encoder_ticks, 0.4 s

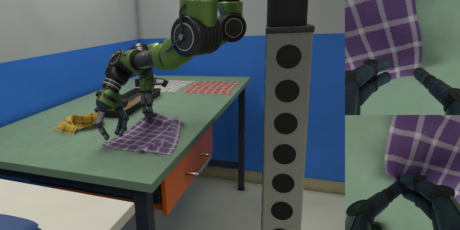R joints -28 -7 89 -37 -97 -69, 382 -139 848, 0 0 -100, -13 99 0, 0, tips 0 -7 145, 12 6 147, -12 6 147. L joints -31 -1 82 -40 -84 -84, 428 98 839, 0 1 -100, 50 87 0, 31, tips 0 25 146, 12 -24 147, -12 -24 147. Torso joints 787. Base. Camera -69 1060 1204, 27 -92 -28, -96 -27 -5
1733,1971,3065,1621,946,1258,0,0,-7,145,12,6,147,-12,6,147,1699,2037,2980,1588,1093,1098,31,0,25,146,12,-24,147,-12,-24,147,787,0,0,2048

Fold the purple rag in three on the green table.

1733,1971,3065,1621,946,1258,0,0,9,138,12,-7,141,-12,-6,141,1699,2039,2976,1592,1101,1095,32,0,25,146,12,-24,147,-12,-24,146,787,0,0,2048
